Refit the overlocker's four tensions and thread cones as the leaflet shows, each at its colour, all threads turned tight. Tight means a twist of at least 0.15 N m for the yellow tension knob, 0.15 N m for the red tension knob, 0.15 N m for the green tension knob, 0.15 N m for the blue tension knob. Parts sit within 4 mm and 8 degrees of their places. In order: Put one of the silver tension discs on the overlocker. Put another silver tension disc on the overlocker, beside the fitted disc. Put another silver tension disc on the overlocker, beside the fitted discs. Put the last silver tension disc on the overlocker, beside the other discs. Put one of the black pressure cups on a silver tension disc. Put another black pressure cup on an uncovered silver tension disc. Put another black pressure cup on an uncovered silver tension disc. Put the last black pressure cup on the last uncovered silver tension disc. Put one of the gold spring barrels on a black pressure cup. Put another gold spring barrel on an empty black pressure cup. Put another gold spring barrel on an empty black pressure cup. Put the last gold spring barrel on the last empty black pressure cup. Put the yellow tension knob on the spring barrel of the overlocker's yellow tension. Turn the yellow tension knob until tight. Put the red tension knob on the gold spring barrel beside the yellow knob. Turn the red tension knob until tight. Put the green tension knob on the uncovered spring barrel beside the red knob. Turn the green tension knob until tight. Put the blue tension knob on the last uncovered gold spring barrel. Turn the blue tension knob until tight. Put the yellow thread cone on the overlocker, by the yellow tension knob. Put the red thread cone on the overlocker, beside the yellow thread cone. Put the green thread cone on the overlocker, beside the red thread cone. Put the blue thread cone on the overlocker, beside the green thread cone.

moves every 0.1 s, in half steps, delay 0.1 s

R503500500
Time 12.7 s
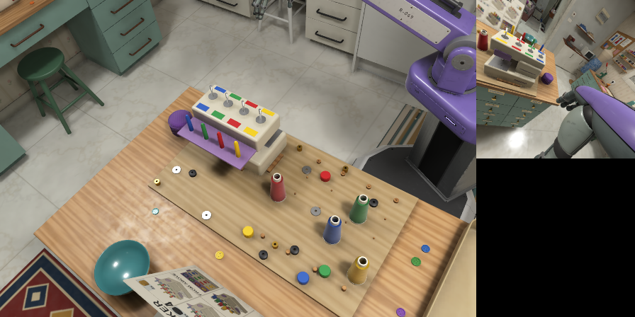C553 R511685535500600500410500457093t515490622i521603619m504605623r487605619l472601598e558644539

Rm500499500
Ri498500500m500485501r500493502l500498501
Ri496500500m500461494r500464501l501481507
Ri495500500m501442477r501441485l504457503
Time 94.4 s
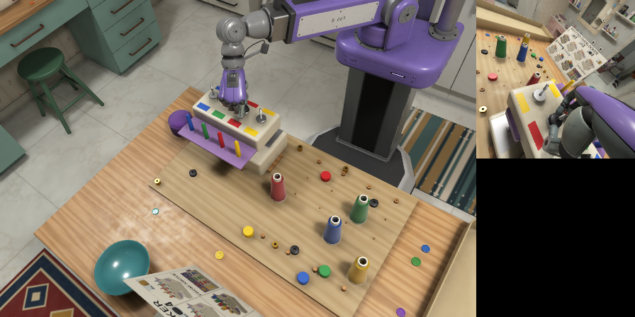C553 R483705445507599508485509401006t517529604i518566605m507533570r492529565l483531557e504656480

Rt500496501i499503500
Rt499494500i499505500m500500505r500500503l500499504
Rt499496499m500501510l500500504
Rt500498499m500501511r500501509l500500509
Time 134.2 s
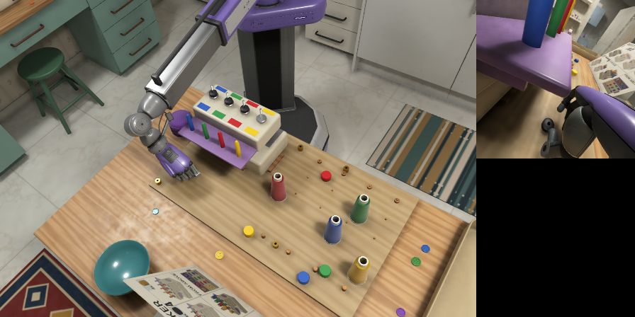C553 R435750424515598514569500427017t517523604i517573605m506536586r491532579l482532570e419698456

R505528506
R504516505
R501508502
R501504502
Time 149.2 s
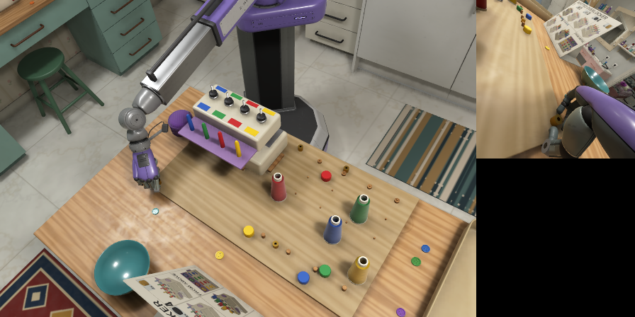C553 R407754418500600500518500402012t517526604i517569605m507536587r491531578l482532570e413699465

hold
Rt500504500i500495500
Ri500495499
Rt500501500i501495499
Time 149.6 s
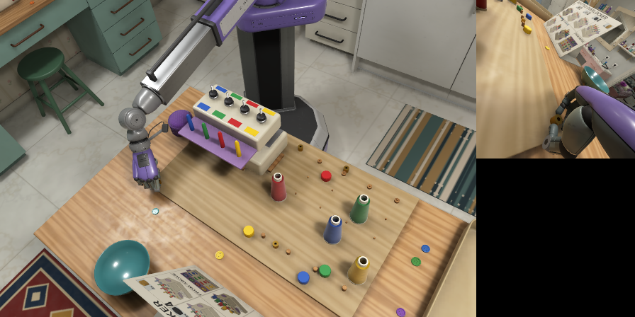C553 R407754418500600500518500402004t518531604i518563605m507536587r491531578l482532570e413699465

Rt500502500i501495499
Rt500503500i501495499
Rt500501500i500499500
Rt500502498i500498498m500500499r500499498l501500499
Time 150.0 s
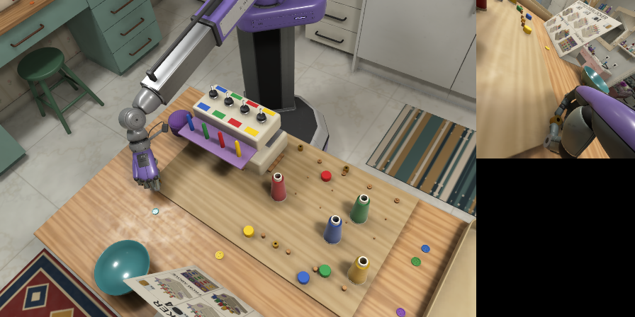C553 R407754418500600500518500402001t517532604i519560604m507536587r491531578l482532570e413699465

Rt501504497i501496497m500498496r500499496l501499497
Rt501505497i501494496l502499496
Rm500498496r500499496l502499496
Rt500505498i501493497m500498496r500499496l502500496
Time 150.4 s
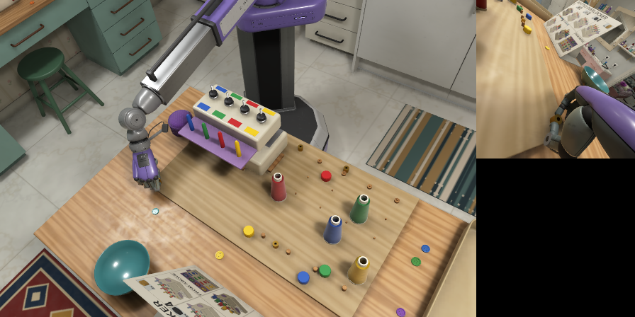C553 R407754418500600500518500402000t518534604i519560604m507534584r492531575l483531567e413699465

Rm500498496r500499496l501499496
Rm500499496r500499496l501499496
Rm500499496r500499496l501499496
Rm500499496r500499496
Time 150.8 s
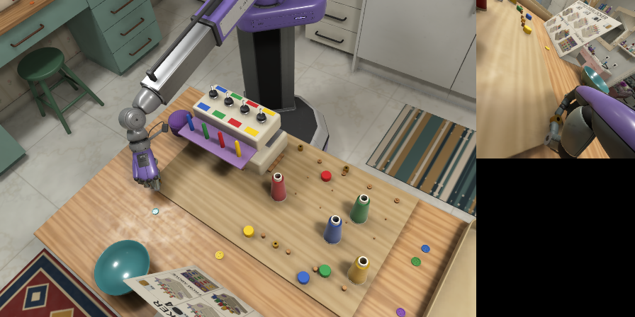C553 R407754418500600500518500402000t518534604i519560604m507533578r492529571l484530561e413699465

Rm500499496r500499496l500500498
Rm500499496r500499496l500501498
hold
R501490502m500500497r500500496l500501499
R501476502
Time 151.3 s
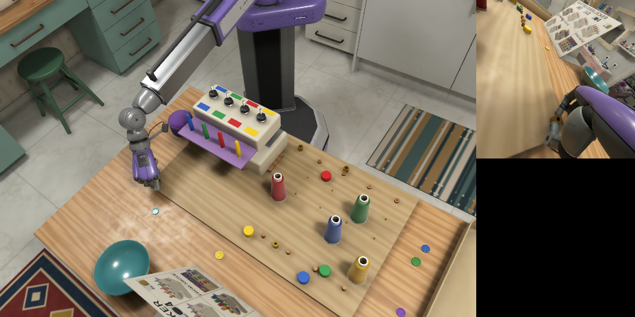C553 R407753418500600500518500402000t518534604i519560604m507531573r492528567l483531558e413699465

R504456502
R510438503m500501498r500500497
R525420504
R540408507
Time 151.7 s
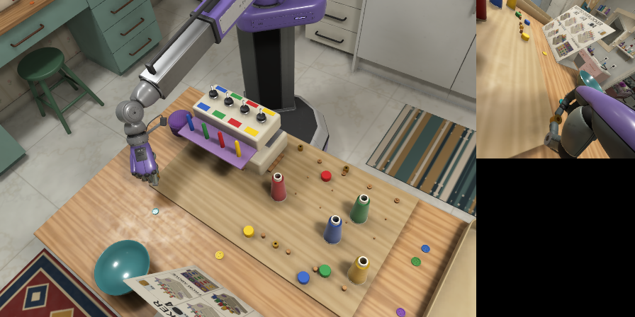C553 R409742419500600500518500402000t518534604i519560604m507532571r492528565l483531557e415689466

R557402510
R566404511
R574406512
R577410513
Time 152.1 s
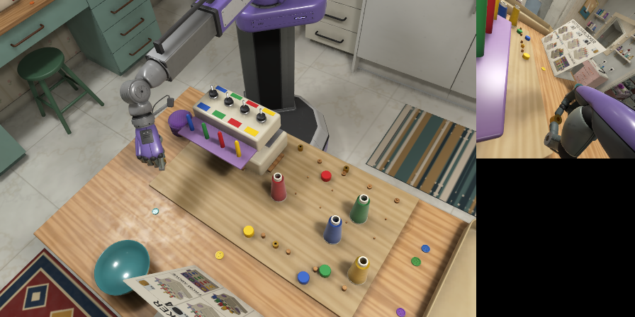C553 R422723420500600500518500402000t518534604i519560604m507532570r492528564l483531557e427673468

R581414512
R582414513
R584414515
R586418515
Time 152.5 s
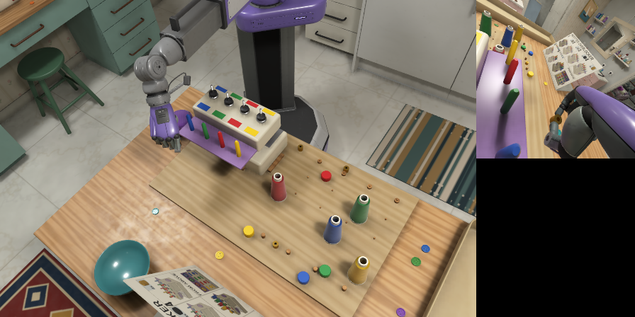C553 R438706423500600500518500402000t518534604i519560604m507532570r492528564l483531557e442658471

R589426519
R596430521
R598440524502502499500
R604448525t499505496m500500499r499501498l501500500
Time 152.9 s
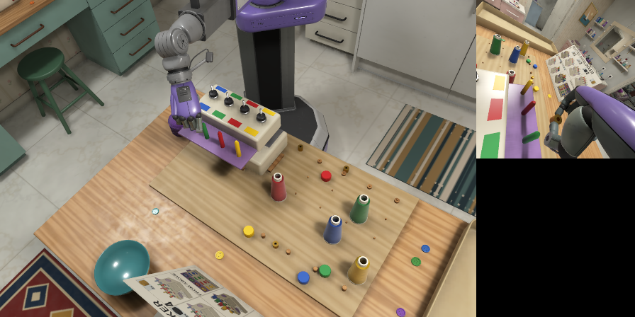C553 R457692426500600500517500402000t518534604i519560604m507532570r492528564l483531557e458647476

R608460527
R610470530
R610480533
R608490531
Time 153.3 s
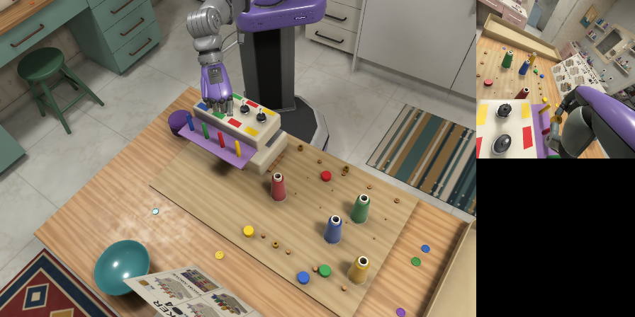C553 R479686432500600500517500401000t517534604i519560604m507532570r492529564l483531556e477642482

R593504528499500498500
R574516522
R544524515
R519528506
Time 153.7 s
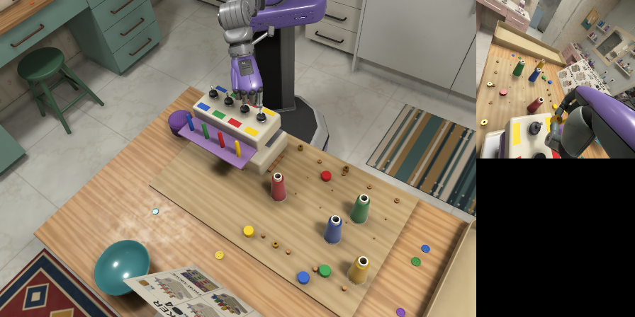C553 R495688436500600500516500401000t517534604i519560604m507532570r492529564l483531556e490645487

R501522502
R498512501
R498504501
hold
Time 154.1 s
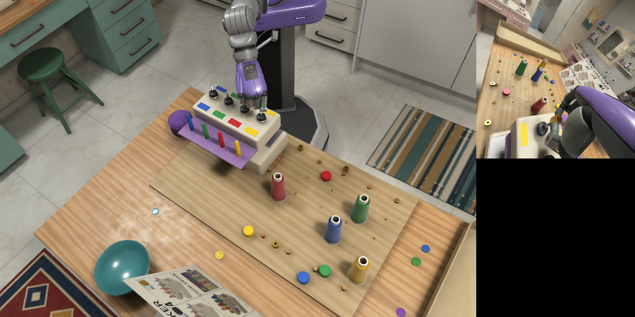C553 R495692436500600500517500401000t517534604i519560604m507532570r492529564l483531556e490647487

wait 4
R497498502
hold
hold
hold
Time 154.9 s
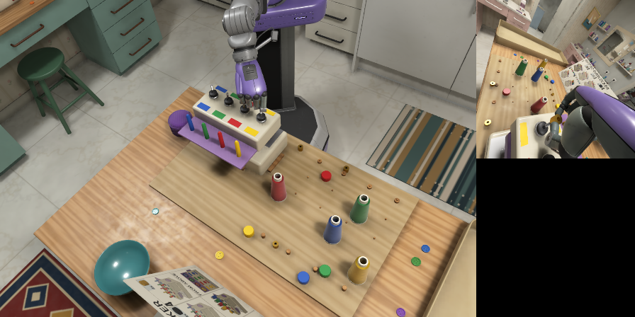C553 R495692436500600500517500401000t517534604i519560604m507532570r492529564l483531556e490647487

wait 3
R498508501
R500514503
R500514503
R500510503
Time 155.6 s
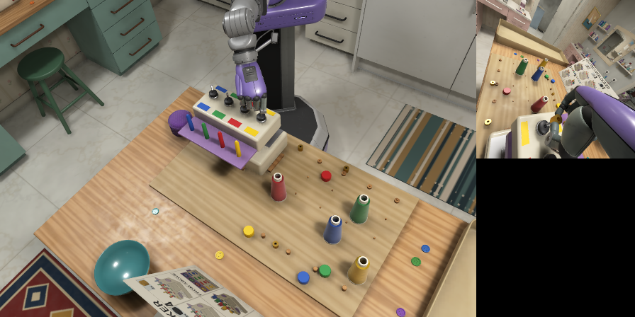C553 R495694436500600500517500401000t517534604i519560604m507532570r492529564l483531556e490649487

R498508501
R498508501
hold
hold
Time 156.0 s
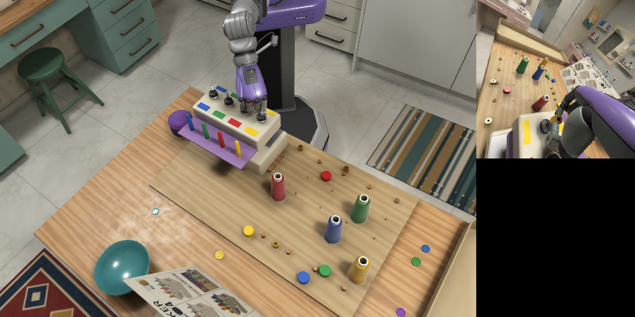C553 R495696436500600500517500401000t517534604i519560604m507532570r492529564l483531556e490651487

hold
R500514500
R500526500
R498528501
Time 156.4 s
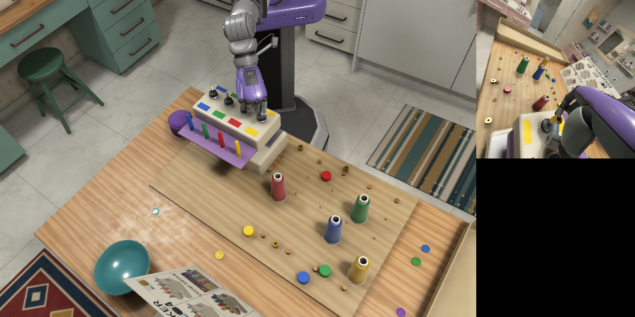C553 R495698436500600500517500401000t517534604i519560604m507532570r492529564l483531556e490653487

R500520503t500503498i501494497r500500499
Rt500501499i500498499l500500501
R498502501t500499500i500501500r499500500l499500500
Rr499500500l501500500
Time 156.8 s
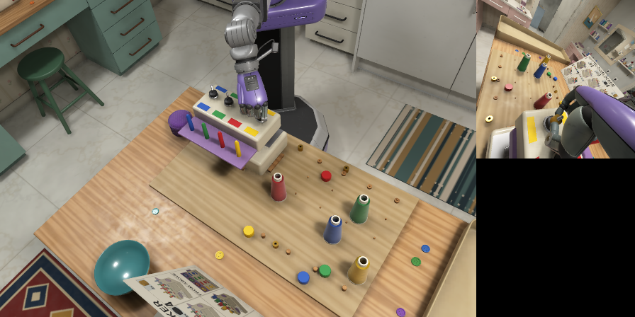C553 R495701436500600500517500401000t517534604i518561605m507532570r492529564l482531556e490655487

Rt500499500r500500499l501500500
Rt500498500i500501500r501500500l501500500
Rt500496500i500503500
Rt500492501i499507501m500500505r500500503l500500502
Rt500495500i499506500m500501510l500500508
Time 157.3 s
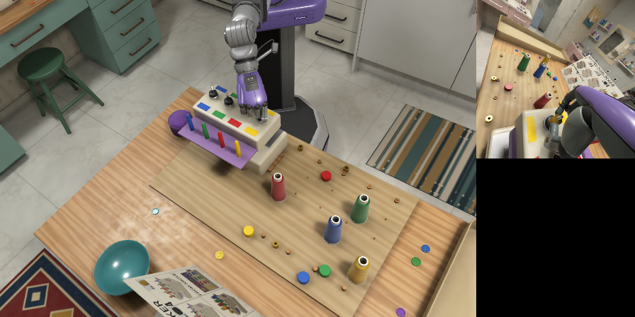C553 R495701436500600500517500401002t517531604i518564605m507532570r493529564l483531556e490655487

Ri499503500m499502513r499501509l500500506
Rt500501499m499502510r499501506l500501509
Rm500501504r499501504l500501505
Rm500501503r500501503
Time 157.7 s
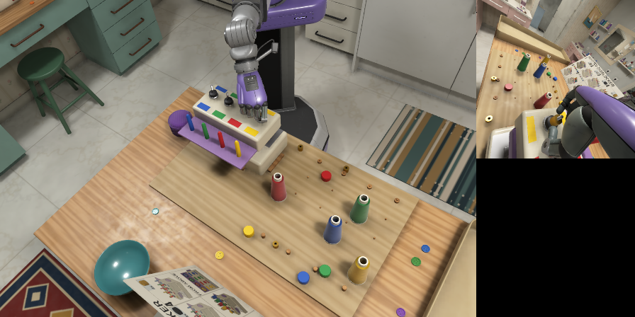C553 R495701436500600500517500401009t518527604i517568605m506534583r492529572l482531564e490655487

Rm500501503r500501503l500501502
Rr500501503l500501502
Rm500501502r500501503l500501502
R500490500m500502502l500501504
R500476500
R500454503
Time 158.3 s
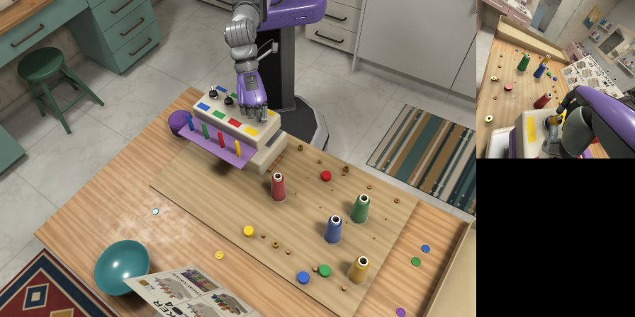C553 R495700436500600500517500401009t518528604i517568605m506536586r492531578l482532569e490653487

R500430503
R498424501l500500501
R498438501
R498462501
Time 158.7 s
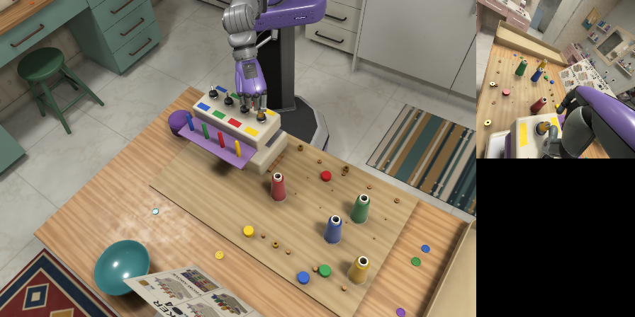C553 R495687436500600500517500401010t517528604i517568605m506536587r492531578l482532570e490643487

hold
hold
hold
B500501499
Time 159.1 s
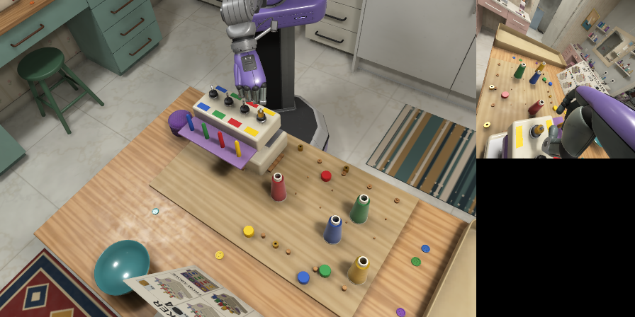C553 R495684436500600500517500401010t517528604i517568605m506536587r492531578l482532570e490641487

B501506496
B502512492
B503519487
B504526483
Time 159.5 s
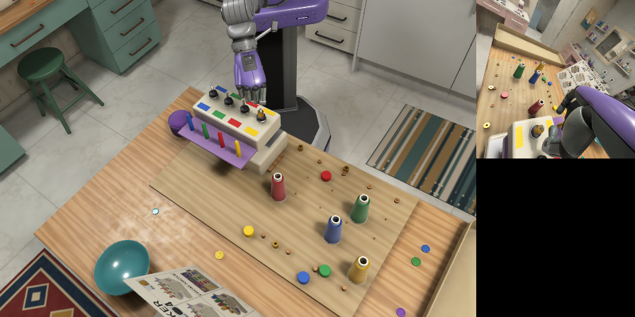C553 R495684436501600500514500401010t517528604i517568605m506536587r492531578l482532570e492641487

B505532478
B506538474
R501498502 B507544470
B508550466
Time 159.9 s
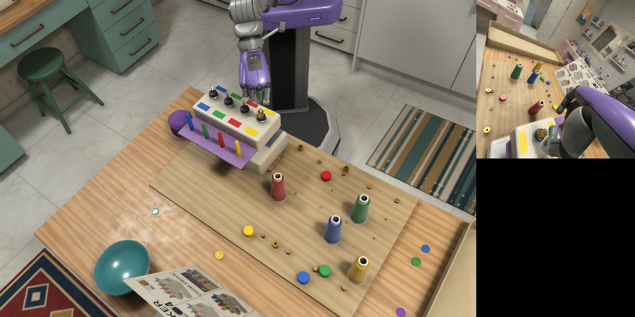C553 R498684436501600500508500400010t517528604i517568605m506536587r492531578l482532570e497641486

B509554463
B510558460
B511561458
B512565455
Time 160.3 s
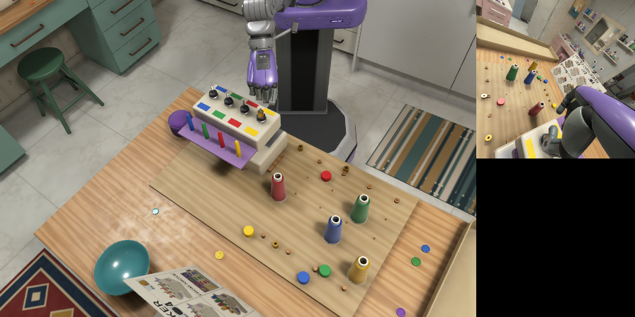C553 R504684435501600500495500400010t517528604i517568605m506536587r492531578l482532570e510641485

B512568454
B512570452
B513571451
B513573450
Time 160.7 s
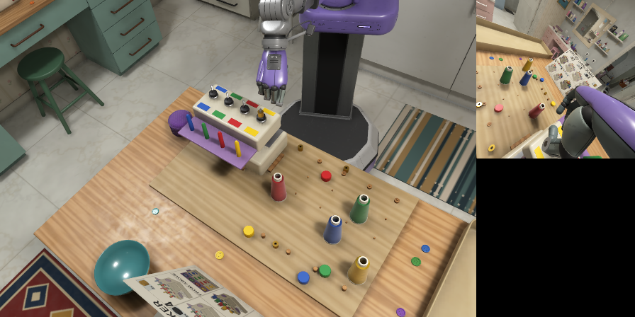C553 R510684433501600500481500402010t517528604i517568605m506536587r492531578l482532570e524641482

B513572451
B513572450
B513571451
B513570452
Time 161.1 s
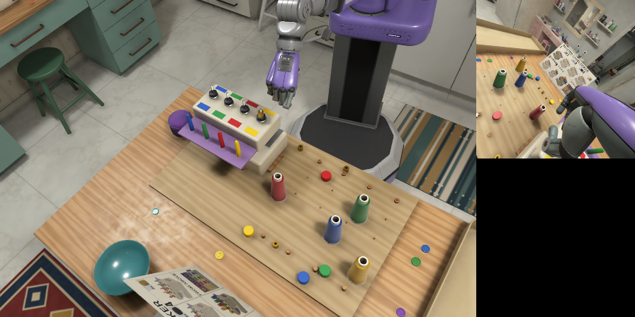C553 R516684430500600500466500406010t517528604i517568605m506536587r492531578l482532570e537641476

B512567454
B511563456
B511560459
B510556462
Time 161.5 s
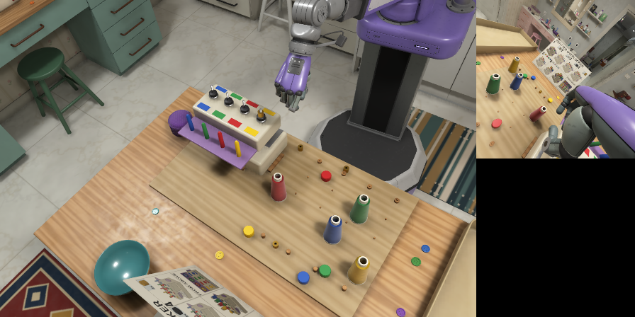C553 R521685425501600500455500411010t517528604i517568605m506536587r492531578l482532570e548641470

B510555461
B507548468
B506542472
B506535476
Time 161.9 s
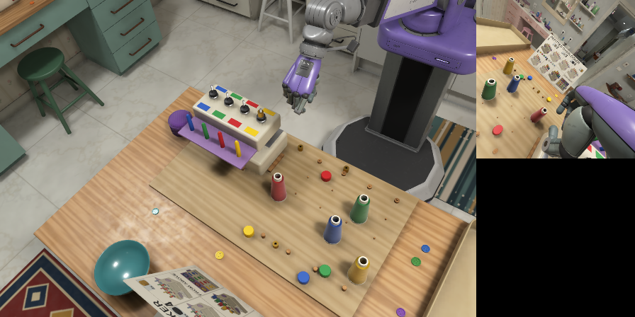C553 R525684424500600500446500416010t517528604i517568605m506536587r492531578l482532570e556640468

B505529480
B504523484
B502517488
B501510493
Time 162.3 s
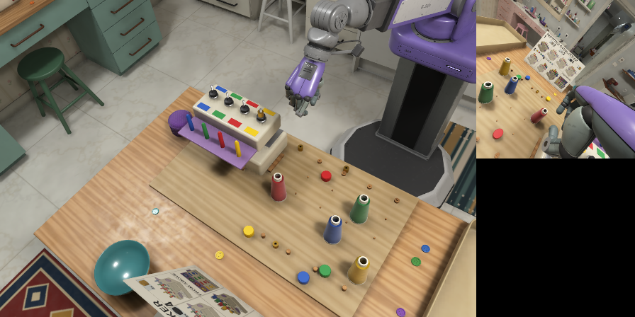C553 R526684422500600500441500419010t517528604i517568605m506536587r492531578l482532570e561640464

hold
hold
hold
hold
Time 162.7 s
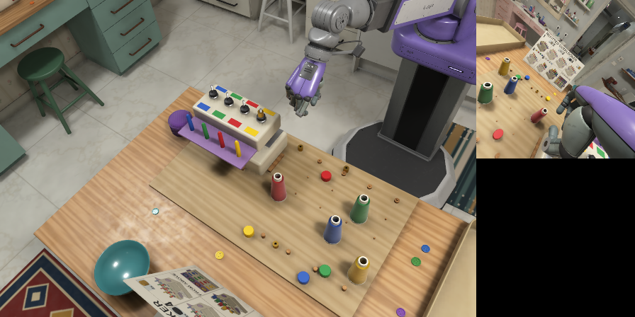C553 R526684422500600500441500419010t517528604i517568605m506536587r492531578l482532570e562640463

hold
hold
R501496504500504500500t500498500i500501500
R501490504500508500500
R502492506500514500500
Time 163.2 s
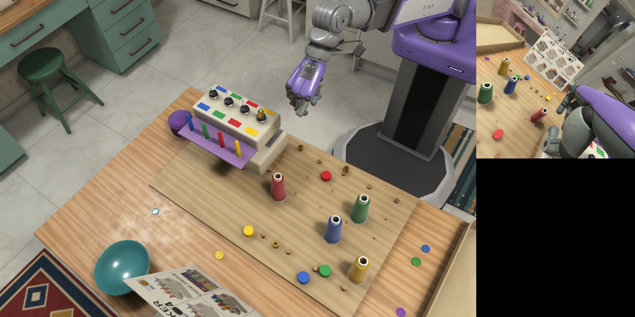C553 R526683422500600500439500421011t517526604i518569605m506537587r492531578l482532570e562639463

R503502510500520500500
R502512513500528500500
R502518516500534500500
R504524515500538500500
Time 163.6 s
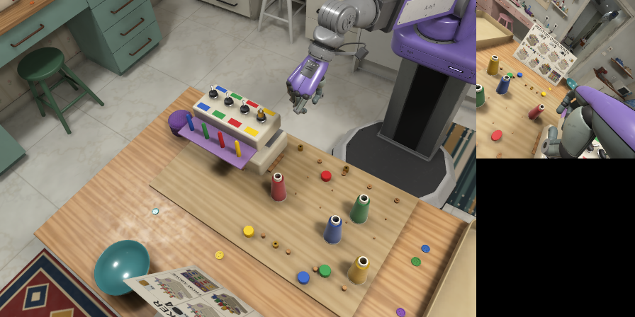C553 R527685424501600500426500433012t518526604i518569605m506537587r492531578l482532570e566641463

R502528516501540502500
R503530518501542502500
R503530518500542500500
R505530516500540500500
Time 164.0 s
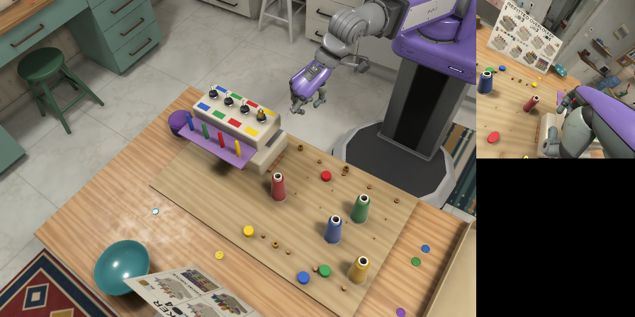C553 R527690427500600499410500457012t518526604i518569605m506537587r492531578l482532570e571646461

R505532516501540502500
R505532516501540502500
R503532518500542500500
R503532518500540500500
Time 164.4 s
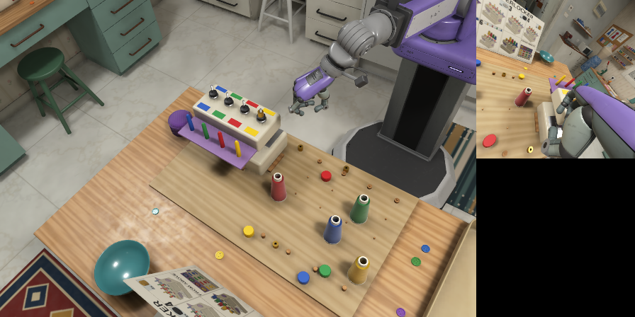C553 R528697430500600499401500483012t518526604i518569605m506537587r492531578l482532570e575651458

R503530518500540500500
R505532516500540500500
R504532515501542502500
R502532516503542500500
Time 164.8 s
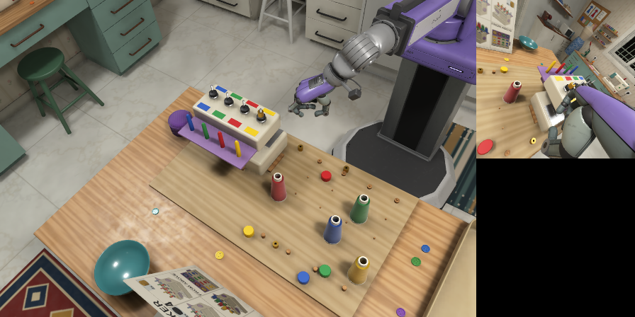C553 R528703432500600499401500512012t518526604i518569605m506537587r492531578l482532570e577656454

R502532516502540499500
R502532516500540500500
R500532517500540500500
R498532517502542499500
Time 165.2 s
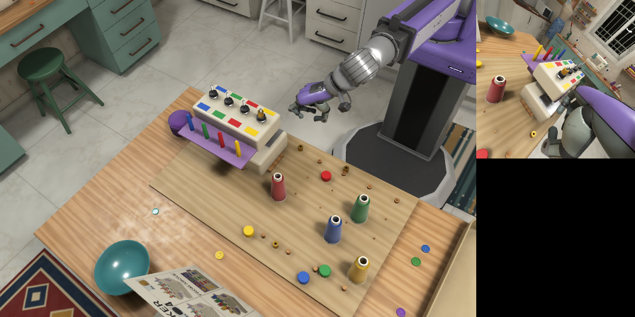C553 R529709435499600499407500536012t518526604i518569605m506537587r492531578l482532570e576660450

R496534515502542499500
R496536515500540500500
R498536514500540500500
R495536514500540500500
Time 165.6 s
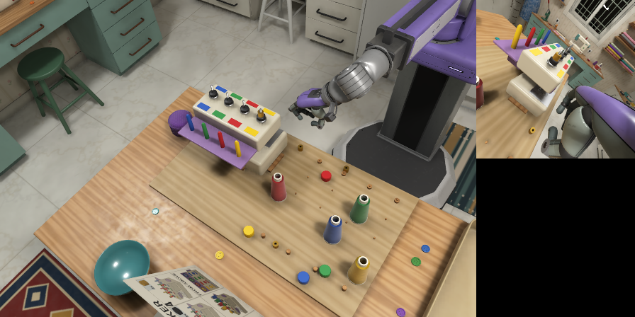C553 R528716438500600499423500563012t518526604i518569605m506537587r492531578l482532570e572666444

R494540512502540499500
R492544513502540499500
R492546513500540500500
R492552513500540500500
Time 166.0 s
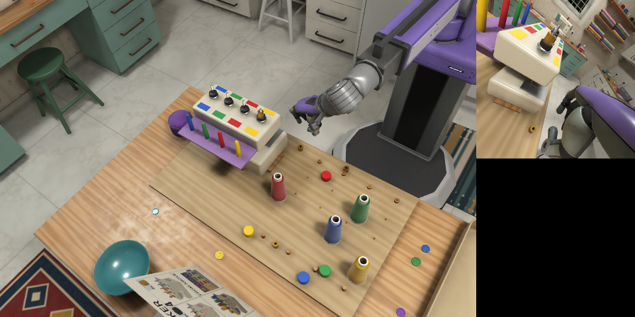C553 R527724440500600500441500580012t518526604i518569605m506537587r492531578l482532570e567671441

R492560513500538500500
R493566510500532500500
R496566508499522498500
R498554504499512498500
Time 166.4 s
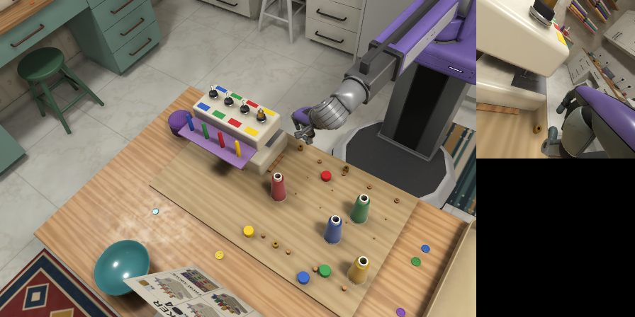C553 R525737442500600500463500593012t518526604i518569605m506537587r492531578l482532570e559684438

R500540503
R500526503
R500512503
hold
